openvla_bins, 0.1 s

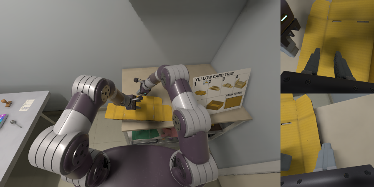R -13 -3 871, -45 39 80, 6 -88 46, 0. L -12 80 802, 47 22 85, -2 97 -25, 36. Base. Camera 733, 0 -62 -79

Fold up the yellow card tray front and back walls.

128 132 126 128 125 124 0 128 131 129 125 128 128 97 128 128 128
